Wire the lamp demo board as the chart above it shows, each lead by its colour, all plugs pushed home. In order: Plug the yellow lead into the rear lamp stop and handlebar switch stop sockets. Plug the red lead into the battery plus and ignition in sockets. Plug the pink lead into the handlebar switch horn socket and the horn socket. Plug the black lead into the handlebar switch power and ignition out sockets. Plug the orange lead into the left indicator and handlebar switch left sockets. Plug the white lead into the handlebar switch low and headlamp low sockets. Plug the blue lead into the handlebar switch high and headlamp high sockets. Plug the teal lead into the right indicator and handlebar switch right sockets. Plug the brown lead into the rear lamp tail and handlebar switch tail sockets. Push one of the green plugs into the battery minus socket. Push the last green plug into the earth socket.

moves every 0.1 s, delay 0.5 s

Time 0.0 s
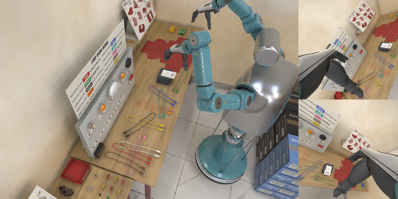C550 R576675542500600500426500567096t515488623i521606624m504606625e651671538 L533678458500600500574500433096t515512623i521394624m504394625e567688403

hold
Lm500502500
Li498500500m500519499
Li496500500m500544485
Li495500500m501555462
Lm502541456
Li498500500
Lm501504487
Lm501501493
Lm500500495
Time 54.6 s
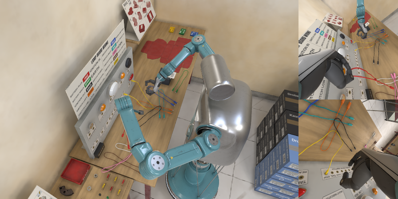C550 R491781511410538523508564424013t518527606i517567607m506543574e583720558 L465730419483598498508500400000t518461607i520448608m507456566e503702334

hold
hold
hold
hold
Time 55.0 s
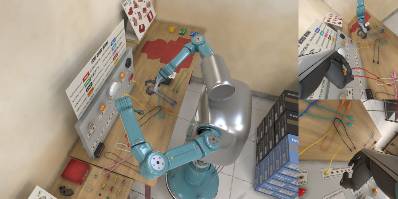C550 R491781511410538523508564424013t518527606i517567607m506543574e583720558 L465730419483598498508500400000t518461607i520448608m507456566e503702334

hold
hold
hold
hold
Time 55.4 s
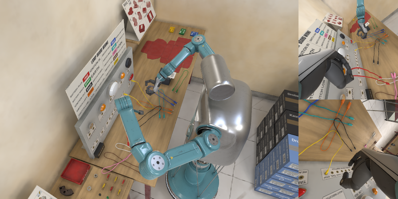C550 R491781511410538523508564424013t518527606i517567607m506543574e583720558 L465730419483598498508500400000t518461607i520448608m507456566e503702334

hold
hold
hold
hold
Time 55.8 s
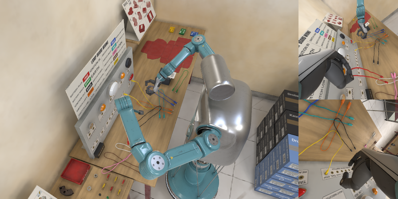C550 R491781511410538523508564424013t518527606i517567607m506543574e583720558 L465730419483598498508500400000t518461607i520448608m507456566e503702334

hold
hold
hold
hold
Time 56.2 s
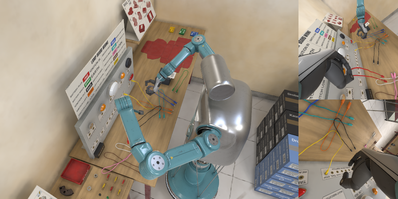C550 R491781511410538523508564424013t518527606i517567607m506543574e583720558 L465730419483598498508500400000t518461607i520448608m507456566e503702334

hold
hold
hold
hold
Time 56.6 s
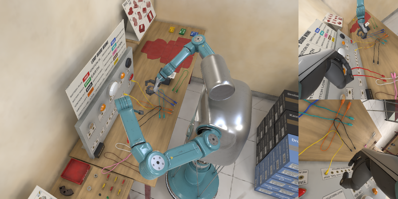C550 R491781511410538523508564424013t518527606i517567607m506543574e583720558 L465730419483598498508500400000t518461607i520448608m507456566e503702334

hold
hold
hold
L505501505500499500500
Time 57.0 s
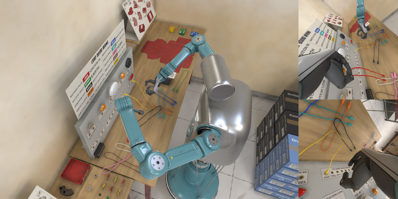C550 R491781511410538523508564424013t518527606i517567607m506543574e583720558 L465730419483598498508500400000t518461607i520448608m507456566e503702334

L510503510
L515504515500498500500
L518505519500497500500
L522506522500496499500
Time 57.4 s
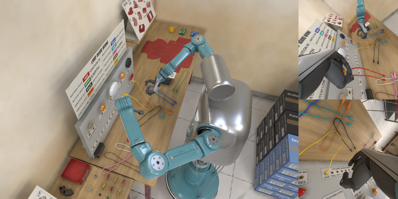C550 R491781511410538523508564424013t518527606i517567607m506543574e583720558 L465730419483598498508500400000t518461607i520448608m507456566e503702334

L525507526500495499500e497490513
L528507529500494499500e497486517
L530507531501493499500i500504497e497485521
L531508531501492498500t500495497i500505497m500500499
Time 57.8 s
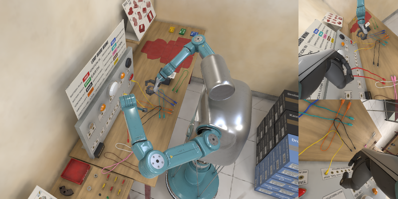C550 R491781511410538523508564424013t518527606i517567607m506543574e583720558 L470732425483598498511500401000t518461607i520448608m507456566e502701336

L530508531501491498500m500500498
L530508531501490499500t501494497i501506497
L531509531501490499500t501493496i501506496m500499498
L530513530501491499500e501485537
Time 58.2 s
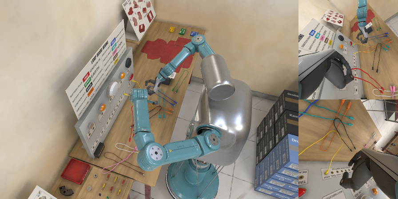C550 R491781511410538523508564424013t518527606i517567607m506543574e583720558 L482735437484599496520500402000t518461607i519448608m507456566e501695344

L525519527501491498500
L513528515501491498500m500500499
L499536502501491498500
L487537491501491499500
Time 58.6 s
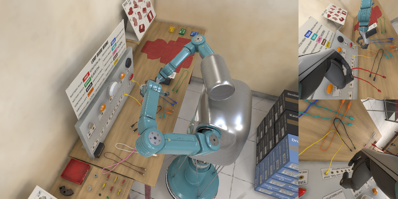C550 R491781511410538523508564424013t518527606i517567607m506543574e583720558 L495738450487599495534500406000t518460607i519448608m507455564e499689357

L479534484501491499500t501495497i501505497e493516490
L474530479501491499500t501496498i501503498m500500501
L472527477501491499500m500501502
L471525476501490499500m500501503
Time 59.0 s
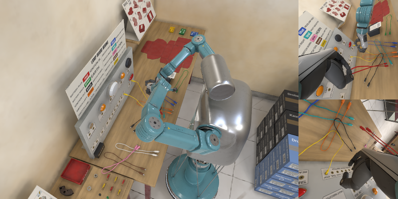C550 R491781511410538523508564424013t518527606i517567607m506543574e583720558 L502750457490599494546500411000t518460607i519448608m507455563e498689368

L470523476501490499500t500496498
L470523477501491499500
L470524477501491499500m499500501e500514484
L471525476500491499500
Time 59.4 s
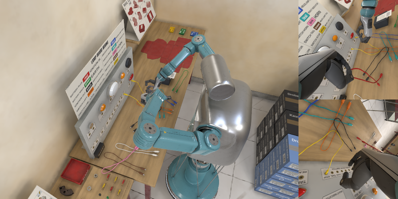C550 R491781511410538523508564424013t518527606i517567607m506543574e583720558 L491763449492600495558500419000t518461607i519448608m507455564e495697362

L471525477501491500500
L471525477501491500500
L472526478501490499500
L473528478501490499500
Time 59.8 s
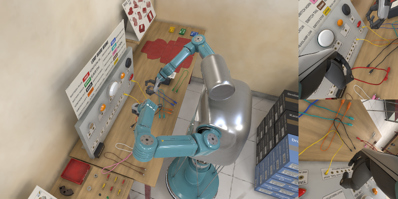C550 R491781511410538523508564424013t518527606i517567607m506543574e583720558 L478774439495600495569500428000t518461607i520448608m507456566e495704353

L474530479501491500500
L475531480501491500500e500516495
L477533482501491500500i500504498e499518499
L479535483501491500500e499520500
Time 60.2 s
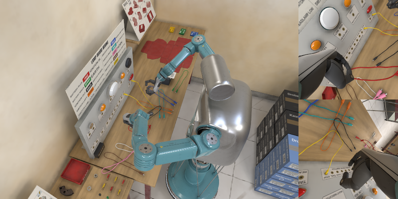C550 R491781511410538523508564424013t518527606i517567607m506543574e583721558 L466785429497600496579500438000t518461607i520448608m506456566e495712347

L481537485501491500500e499522502
L483538487501491500500e499523504
L485539488501492500500e499524506
L487537490501493500500t501495497m500500499e500523507
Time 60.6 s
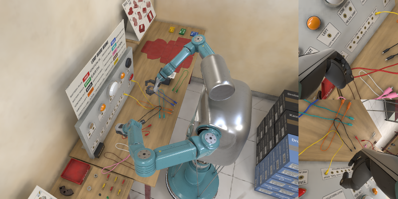C550 R491781511410538523508564424013t518527606i517567607m506543574e583720558 L455798420498600497586500449000t518461607i519448608m506456566e495720345

L489534491501494500500e500521508
L492529493501495500500
L494525494501497500500t501494496i501505497m500499499
L495519496501498500500t500496497i500503498
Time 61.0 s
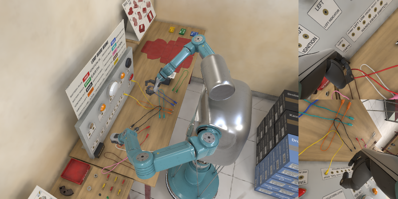C550 R491781511410538523508564424013t518527606i517567607m506543574e583721558 L448815414500600498592500461000t518461608i519449608m506456566e494730347

L496515497m501500500
L498508499500499501500m500501501
Lm500501502
hold
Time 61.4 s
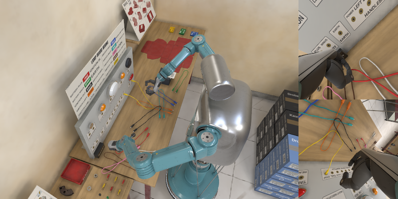C550 R491781511410538523508564424013t518527606i517567607m506543574e583720558 L444828411500600499595500468000t518461608i519449608m506456565e494738350

hold
hold
Lt500496498i500502499
Lt500501499i500497500m500500502
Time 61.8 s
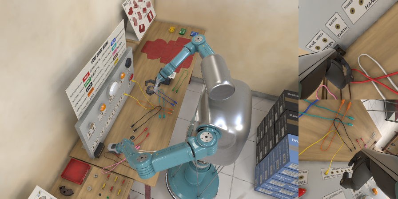C550 R491781511410538523508564424013t518527606i517567607m506543574e583720558 L443832411500600500595500469000t518461607i519449608m506456566e495741351

Lt500508500i499489500m500499504
Lt500511500i498486500m500500504
Lt500510501
Lt500505500m500500502
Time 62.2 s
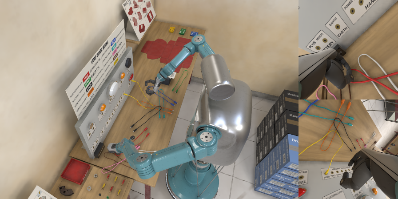C550 R491781511410538523508564424013t518527606i517567607m506543574e583720558 L443832411500600500595500469000t518461607i519449608m506456567e495741351

Lt500502499m500500502
Lm500500503
hold
L500499500
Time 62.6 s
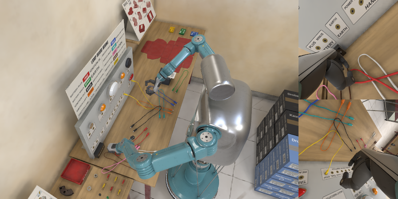C550 R491781511410538523508564424013t518527606i517567607m506543574e583720558 L443832411500600500595500469010t517470607i518436608m506456571e495741351

L500495500
L500486500
L500477500
L500470500e498478493
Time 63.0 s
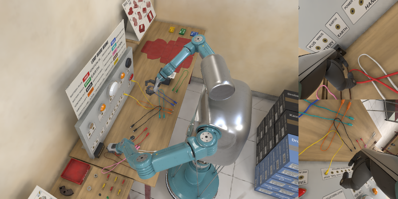C550 R491781511410538523508564424013t518527606i517567607m506543574e583720558 L443832411500600500595500469012t518472606i517434608m506456573e495741351

L500468501
L500473500
L500481501
L500491500
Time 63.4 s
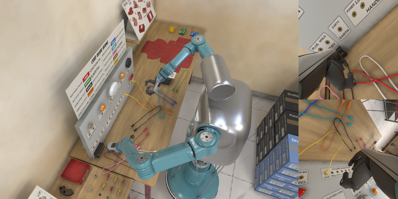C550 R491781511410538523508564424013t518527606i517567607m506543574e583720558 L443826410499600500595500469012t518472606i517434608m506456574e494738348

hold
hold
R501502500499503499500t500501500 L501497501499502499500
R503505499498508498500 L503494501497506499500
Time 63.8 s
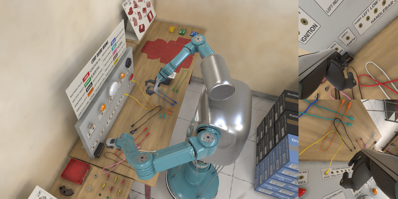C550 R491781511410538523508564424013t518527606i517567607m506543574e583720558 L443815411499600500595501469012t518472606i517434608m506456574e494730346

R504506499497514496500 L505491502493511499500
R504506499495521494500 L505491502490516498500
R503507499493529492500 L505489503487522499500
R503508499491534492500 L506488503484526500500e498488507
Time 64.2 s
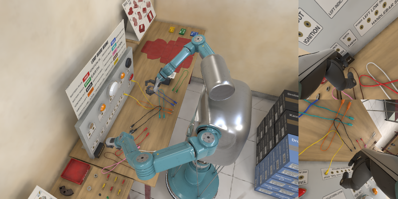C550 R491782511411539524507564423013t518527606i517567607m506543574e583721558 L443814411500600499595500468012t518472606i517434608m506456574e494729346

R504509499488537492500 L508487504483529501500e498487508
R505509499487538493500 L509486503483530503500e499489505
R506510499486538494500 L509484504483531505500e500491502
R507511499485538495500 L510483504484531506500e500488503
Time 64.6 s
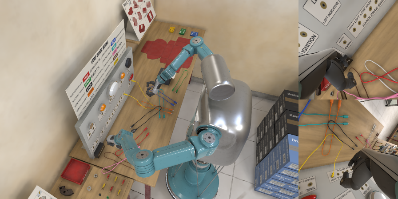C550 R494785511426548546488558419013t518528606i517567607m506543574e578725556 L446810411500599485585492447012t518472606i517434608m506456574e493724348

R508512499485537497500 L511483504485531507500
R508513500484536498500 L511483503486532509500e502490497
R508513500484536500500 L511483503487533511500e503493493
R508513500484536502500 L511483503488533512500
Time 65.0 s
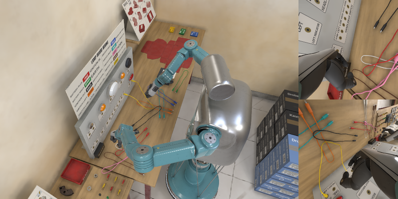C550 R497790512464566566450547427013t518528606i517567607m506543574e569728552 L448803412484592464555478419012t518472606i517434608m506456574e493719350

R508513500485535504500e505511501 L511484502489533512500e505496487
R508512501485534506500e508510502 L510485502490534513500e507499482
R508510500485534508500e511512503 L509488501492534514500
R508510500486534509500e512514503 L508489501494535515500e510502477
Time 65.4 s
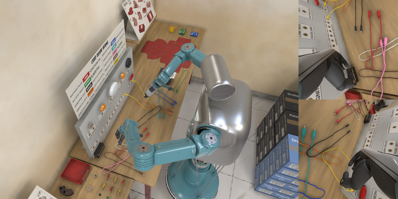C550 R502796511502581558418534455013t518528606i517567607m506543574e566733549 L452795413453579461517465408012t518472606i517434608m506456574e494714348

R507509500488533511500e511514502 L508489501495535515500e512504474
R507509499489532512500e511514502 L507490501497534514500e513506473
R506508499490530513500 L505492501498530512500e513507476
R505507500492527512500 L504493500499524510500e511504481
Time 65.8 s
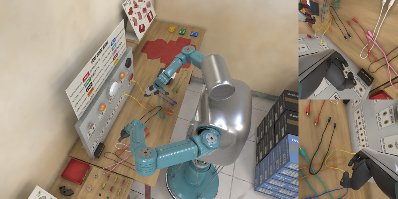C550 R506801510519593532402521496013t518528606i517567607m506543574e569739550 L455788415424562482479451415012t518472606i517434608m506456574e497712342

R504506500495522510500 L504494500500517507500e509502486
R504506499497516507500 L503495500500510504500e506503491
R503505499498509505500 L501497500500505502500e503501495
R503505499499504502500
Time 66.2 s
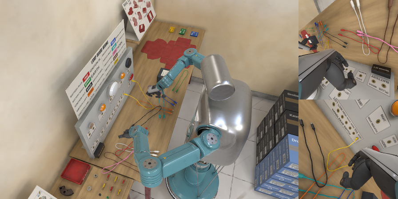C550 R509805509511599507409507540013t518528606i517567607m506543574e574745551 L458784417413545521453440435012t518472606i517434608m506456574e502715330

R502502500
hold
hold
hold
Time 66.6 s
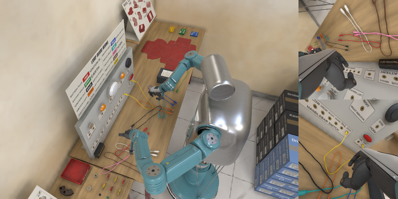C550 R510808509500600500421500561013t518528606i517567607m506543574e576749550 L459781418415539536447436444012t518472606i517434608m506456574e505716326

hold
B500507500
B500520500
B499535500
B499546500
B499554500
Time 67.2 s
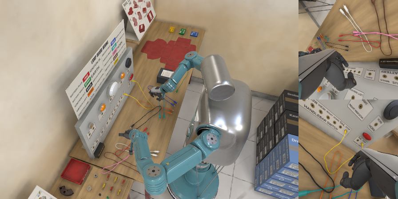C550 R511808509500600500421500562013t518528606i517567607m506543574e576750550 L459781418415539536447436445012t518472606i517434608m506456574e505716326

L500500500 B499558500
B499557500
B499554499
B499547499
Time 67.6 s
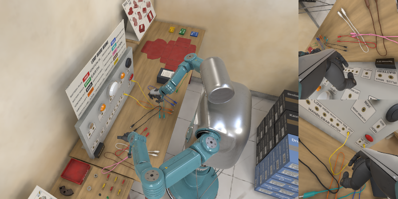C550 R507808499500600500421500562013t518528606i517567607m506543574e572749537 L456781407415539536447436445012t518472606i517434608m506456574e501716313

B499536500
B500523500
B500509500
hold
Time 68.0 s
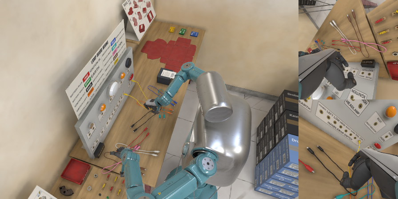C550 R500808474500600500421500562013t518528606i517567607m506543574e564750513 L448781383415539536447436444012t518472606i517434608m506456574e493716289

hold
hold
hold
hold
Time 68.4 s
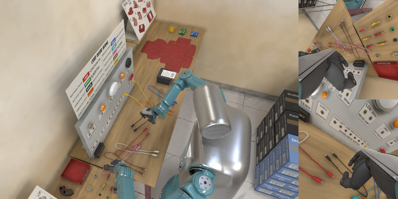C550 R495808460500600500422500562013t518528606i517567607m506543574e560750502 L444781369415539537447436444012t518472606i517434608m506456574e489716278

hold
R500513499500501500500
R499526497
R498535497500502500500
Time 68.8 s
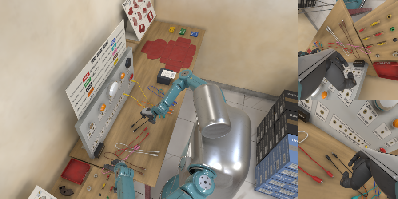C550 R496808461500600500422500562013t518528606i517567607m506543574e561750502 L444781370415539537447436445012t518472606i517434608m506456574e489716278

R498539497
R499539497500502501500e496517489
R499534497500502501500
R499526499
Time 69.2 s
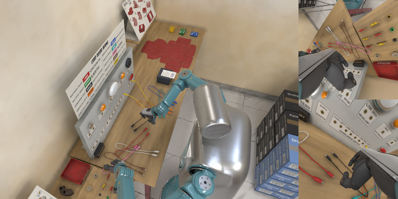C550 R496812460501600500422501563013t518528606i517567607m506543574e560752501 L444781370415539537447436445012t518472606i517434608m506456574e489716278

R500518500500501500500
R501509500
R500503500
Ri500500501
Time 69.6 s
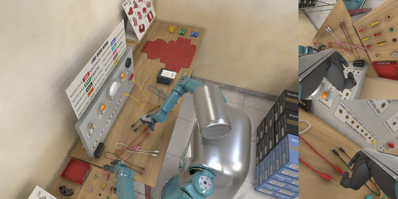C550 R495828459500600500424500565013t518528606i517567607m506543574e559760496 L444781370415539536447436445012t518472606i517434608m506456574e489716278

hold
Rt500503499i500497500m500500499
Rt500509497i501492497m500500497
Rt501514495i502488495
